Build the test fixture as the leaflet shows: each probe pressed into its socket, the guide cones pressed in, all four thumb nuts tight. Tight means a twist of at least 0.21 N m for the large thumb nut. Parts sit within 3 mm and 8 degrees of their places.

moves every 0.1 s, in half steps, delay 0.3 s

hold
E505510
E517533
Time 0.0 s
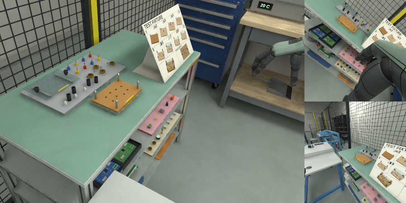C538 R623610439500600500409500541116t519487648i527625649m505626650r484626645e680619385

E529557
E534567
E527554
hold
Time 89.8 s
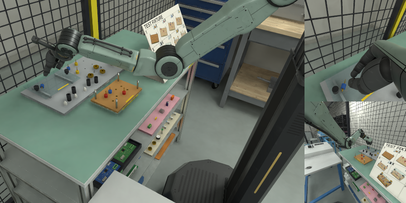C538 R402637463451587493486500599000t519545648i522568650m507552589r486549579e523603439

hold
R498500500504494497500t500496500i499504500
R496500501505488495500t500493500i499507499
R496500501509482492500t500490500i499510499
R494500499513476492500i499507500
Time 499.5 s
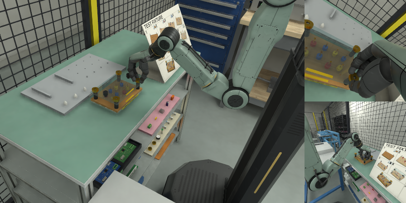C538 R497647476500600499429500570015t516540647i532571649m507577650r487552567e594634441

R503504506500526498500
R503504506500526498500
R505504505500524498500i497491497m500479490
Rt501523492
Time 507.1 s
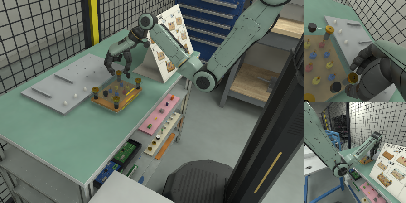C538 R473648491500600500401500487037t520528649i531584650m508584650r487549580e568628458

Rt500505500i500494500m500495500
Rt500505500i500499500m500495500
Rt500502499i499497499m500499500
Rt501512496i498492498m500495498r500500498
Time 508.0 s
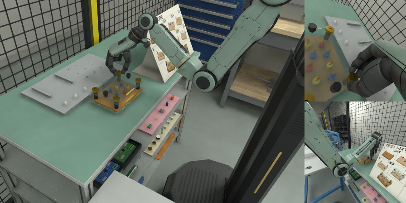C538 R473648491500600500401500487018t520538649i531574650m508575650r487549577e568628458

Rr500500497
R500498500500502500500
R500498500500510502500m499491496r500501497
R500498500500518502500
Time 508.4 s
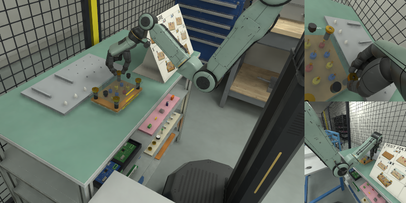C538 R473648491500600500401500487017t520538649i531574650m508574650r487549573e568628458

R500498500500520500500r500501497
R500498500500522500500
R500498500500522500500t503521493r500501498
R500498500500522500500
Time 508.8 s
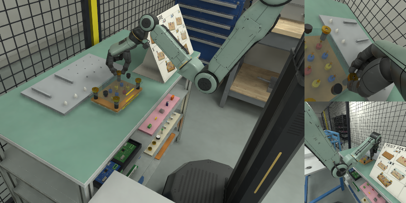C538 R473648491500600500400500496017t519538649i531574650m508574650r487550570e569629457

R500498500500522500500
R500498500502522500500
R500498500502522500500
R500498500500522500500
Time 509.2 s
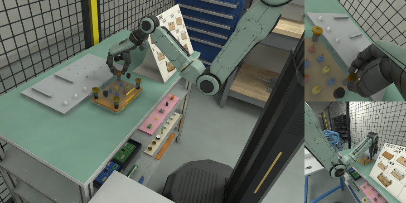C538 R473648491500600500401500513017t519538649i531574650m507574650r487551568e571629455

R500498500500520500500t505523493i498487496m500490496r500501500
R500498502500522500500t506526491i497486495m500488495
R500498502500522500500t506529489i497485495m500487494
R500498500500522500500t506530489i497484495m499486494
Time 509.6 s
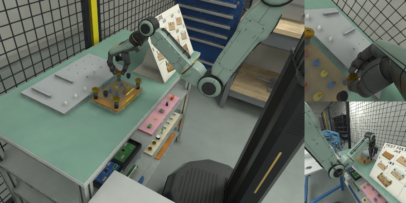C538 R473648490500600500404500529017t518538648i531574650m508575650r487551567e572630453

R500498500500522500500
R500498500502522500500t508530489
R500498502502522500500
R500498502500522500500
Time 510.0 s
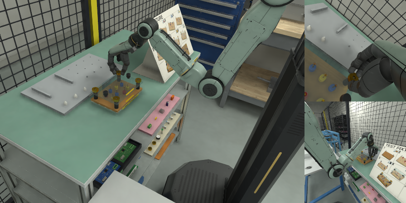C538 R473648490500600500411500545016t517539648i532573650m508574650r487552567e572630451

R500498502500522500500
R500498502500522500500
R500498502500522500500t510530488i496485494
R500498502500524500500
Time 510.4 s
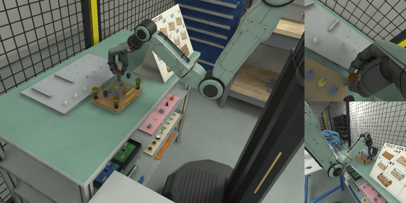C538 R473648490500600500419500559016t517539648i532572650m507574650r487552567e572630450

R500498502500524498500
R500498502500522498500
R500498502502522500500t512530488
R502498502502524500500
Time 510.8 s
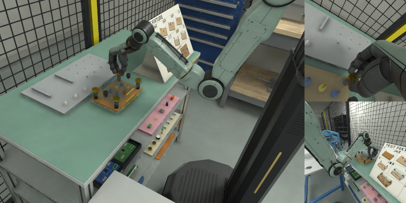C538 R473648490500600500430500571016t516539648i533572650m507574650r487552567e571630449

R502498502500524500500t514531488
R500498502500524500500
R500498500500524498500
R500498500500522498500
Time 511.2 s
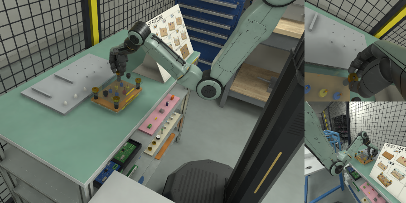C538 R473648490500600501443499582016t515538648i533572650m507574650r487552567e569630448

R500498502500514500500t516531488i495484494
hold
R498498498
Rt516531488m500491495
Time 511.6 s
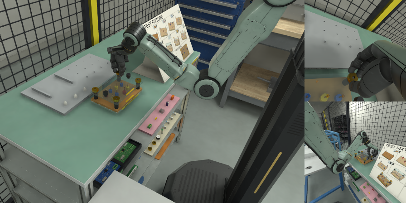C538 R473648490500600501455500589016t515538648i532573650m507574649r487552567e566629448

R500500500
hold
hold
Ri496481493m500493497
Rt513527490i497483494m500494498
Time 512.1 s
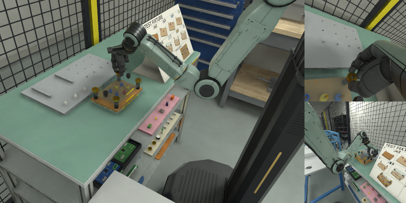C538 R474648491500600501457499590015t517538648i531574650m507570648r487552567e566629447

Rt506511497i499493498m500497499
Rt500499500i501500500m500500499
Ri500501500m500501500
Rt501500500i499501500
Rt501500500i499501500m500501500
Rt501499500i499502500m500503500
Rt502494499i500506499m500508500r500499502
Rt503491500i499509499m501514501r500498506
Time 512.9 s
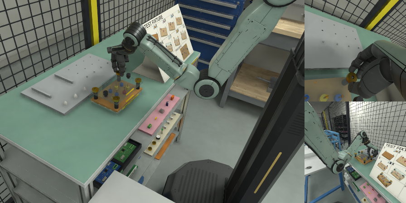C538 R474648491500600501457499590019t516536649i531576651m507572648r487552567e566629448

Rt503492500i500507499m501513501r500499506
Rt502497500i500503500m501505501r500499507
Rt501500500m501499501r500499506
Ri500499500r500498505
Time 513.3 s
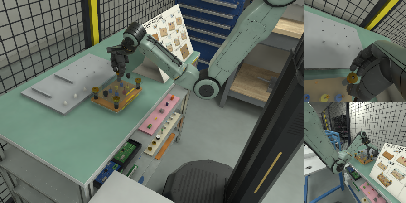C538 R473648491500600501457499590035t518529648i531584650m507583649r487550571e566629448

Ri500499500r500499503
hold
hold
R498500498500492500500
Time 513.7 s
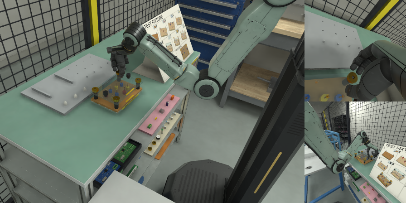C538 R473648491500600501457499590038t519528648i531584650m508584650r487548579e566629448

R498498498500486500500
R500498500500480500500
R500500500500472500500
R500500500500468500500
R500500500500466500500
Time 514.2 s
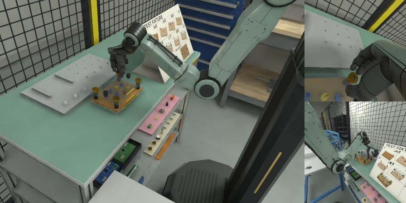C538 R473648490500600501452500588038t519528648i531584650m508584650r487548579e566629448

R500500502498466500500
R500498500498466500500
R500498500500466500500
R500500500500466500500
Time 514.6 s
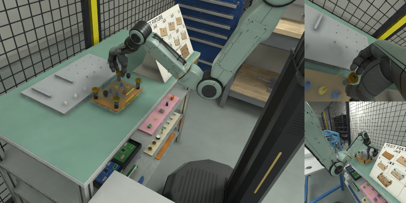C538 R473648490501600501433500574038t520528648i531584650m508584650r487548580e570630448

R500500500500466502500
R500500502498466502500
R502500500498466500500
R500500500500468500500
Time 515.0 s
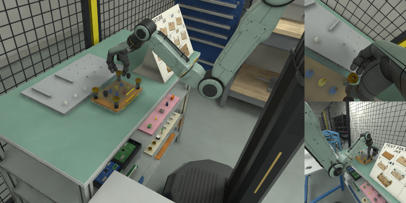C538 R473647490501600501415500553038t520528648i531584650m508584650r487548580e571630450

R500500500500468500500
R500500500500466500500
R500500502498466500500
R500500502498466500500
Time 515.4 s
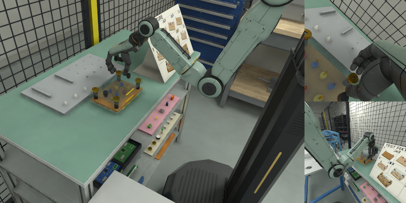C538 R473647490500600501404500529037t520528648i531584650m508584650r487548580e572630452

R500500500500470498500
R500500500500476498500
R500500500498482500500
R500500500500488500500
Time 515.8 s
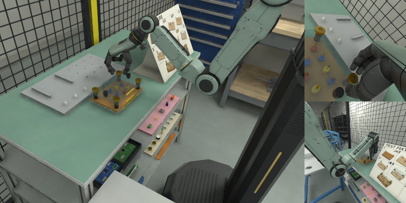C538 R473648490500600500400500503037t520528648i531584650m508584650r487548580e570629456

R500498500500494500500
hold
hold
Rt500501500i500499500m500498500
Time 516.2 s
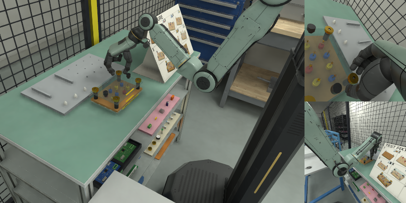C538 R473648490500600500401500488037t520528648i531584650m508584650r487548580e568628458

Rt500504500i500496500m500495500
Ri500496500m500495500
Rt500504500i500496500m500495500
Rt500503500i500496500m500495500
Rt500503500i500496500m500495500
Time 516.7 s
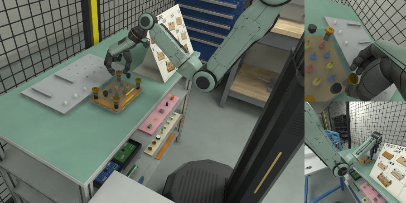C538 R473647490500600500401500487034t520529648i531583650m508582650r487548580e568628458

Rt500503500i500495500m500495500
Rt500503500i500495500m500500499
Rt500499500i500495500m500501499
Ri500495500
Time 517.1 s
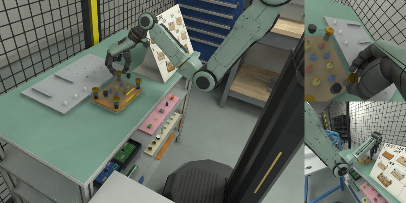C538 R473647490500600500401500487024t520534648i531577650m509576650r487548580e568628458

Rt500509498i499496499m499493498r500500499
Rt501517496i498493497m499490497r500500496
Rt501515496
Rt502517495i499493497m500491497r500500496
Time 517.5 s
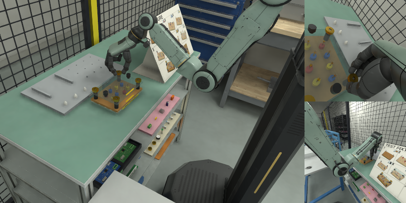C538 R473647490500600500401500487022t520534649i531573650m509577650r487548580e568628458

Rt502519494i499491497m500490496r500500497
Rr500500497
R500500500r500501497
Rr500501497
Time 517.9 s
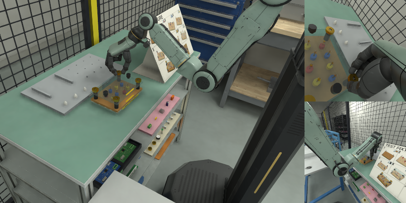C538 R473647490500600500401500487018t520537648i531572649m508575650r487548575e568628458

R500500500500508500500
R500500500500518500500r500501497
R500500500500522500500
R500500500500522500500t503522493i498490496m499488495r500501498
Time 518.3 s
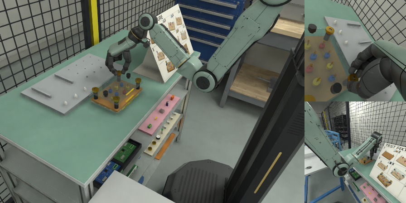C538 R473648490500600500401500487017t520537648i531572649m508575650r487549571e568628458

R500500500500522500500t505524492i497489496m499486494r500502499
R500500502500522500500t506527490i497488495m499485493
R500500502500522500500t507527490i497489496
R500500502502522500500t508527490
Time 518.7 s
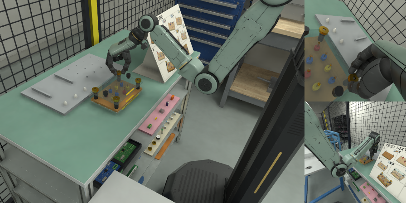C538 R473648490500600500400500502017t517537648i531571649m508575650r487550568e570629456

R500500502502522500500t510527490m499484493
R499500504500522500500
R499500504500524500500
R501500504500524500500
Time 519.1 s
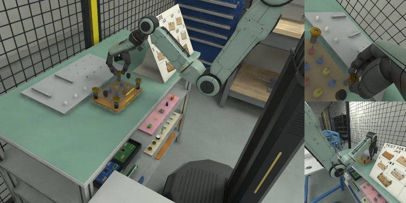C538 R473648490500600500402500518017t515538647i531571649m508576650r487552568e571630454

R501500504500524500500t512527490m499482492
R501500506500522500500t505525491
R503500508500522500500
R503500506502524500500
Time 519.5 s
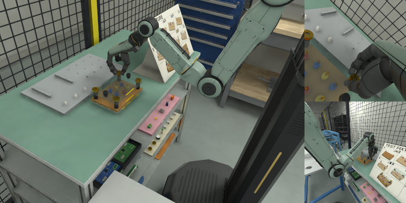C538 R473648489500600500406500534015t520539647i531569649m508576650r487552568e572630452

R503500504502524500500
R503500504500524500500i498493498m497481492
R503500504500524500500
R503500506500522500500
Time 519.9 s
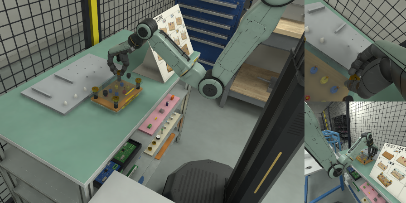C538 R473648490500600500413500549015t520539647i530568648m510577650r487552568e572630450

R503500506500522498500t505526491i499493498m499478491
R505502503500522498500t497518493m500477490
R505502503500514498500t496518493i499493497m500482493
Ri499490496m500487495
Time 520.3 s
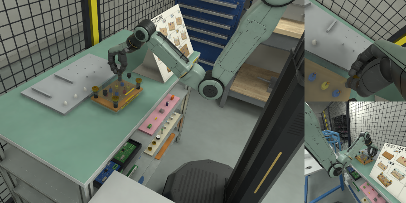C538 R472647490499600500422500562005t526546646i529564648m507576650r487552568e571630449

Rt497516494m499489496
Rt497516493i498489496
R502500500500500500500t497516493i498488496m499488495
Rt497516493m499488494
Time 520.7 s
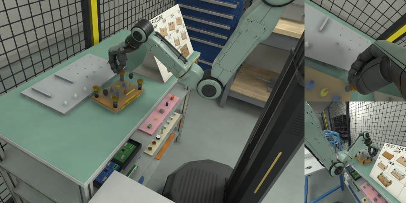C538 R472647490500600500428500570000t526552644i529565648m508567648r487552568e570630449

Ri498487495m499488494
Rt498517493i497487495
hold
Rt497510496i498492497m500494497r500499501
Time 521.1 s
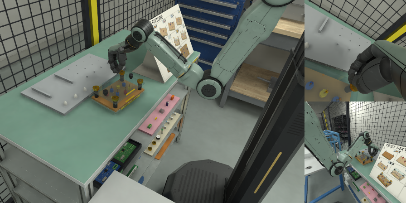C538 R472647491499600500429499570000t525553645i531565649m507565648r487552568e570630449

Rt496492501i500505499m501507500r500497506
Rt494476503i501512501m501513501r500498508
Rt494474503i501517501m501515501
Rt495475503i501514501m500514502r500499506
Rt495482502r500499505
R500500502t499496501i500502500r500499503
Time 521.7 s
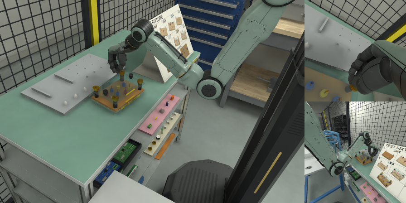C538 R472647490499600500429500570003t524549645i530571649m508571648r487549573e570630449

R498500500t500502500
Rt501505500
R500500498
hold
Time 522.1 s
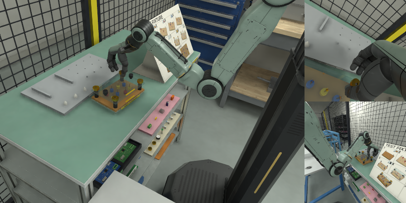C538 R473647490500600500429500570043t518523649i531585650m508584650r487548580e570630449

hold
hold
R500496500
R500486500e500486500
R500474500e502472500
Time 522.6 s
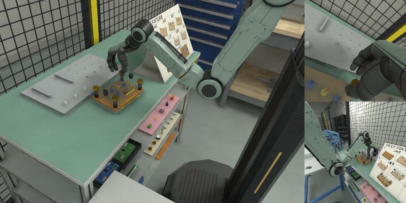C538 R472647490500600500428500570038t519528649i531584650m508584650r487548580e570630449

R500464500e502462500
R502456500e500458500
R500448500e496456501
R500450500e496458501
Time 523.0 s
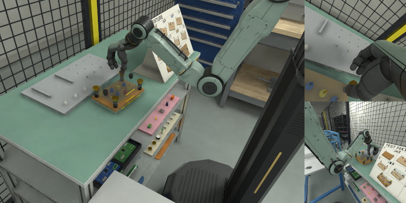C538 R472643490500600500428500570038t519528649i531584650m508584650r487548580e570627449

R500458500e498460500
R500460500e500460500
R500458500e500460500
R500462500e502460500
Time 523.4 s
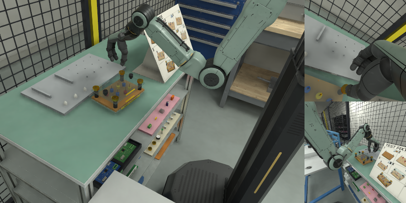C538 R472632490500600500428500570038t519528649i531584650m508584650r487548580e569617449

R500458500e500460500
R500460500e500460500
R500462500e500460500
R500462500e502460500
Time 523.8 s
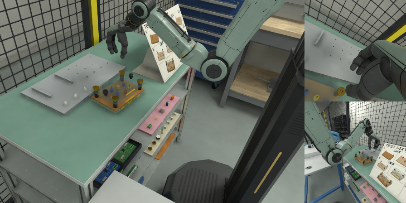C538 R472623490500600500428500570038t519528649i531584650m508584650r487548580e569608449

R500460500e502460500
R500460500e500460500
R500460500e500460500
R500460500e500460500
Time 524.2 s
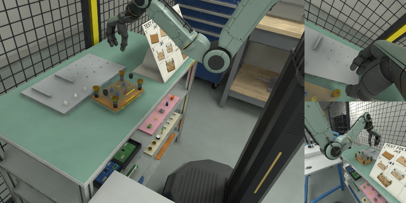C538 R472614490500600500428500570038t519528649i531584650m508584650r487548580e569599449

R500462500e502460500
R500464500e504460499
R500472500e506462499
R502484500e506476499
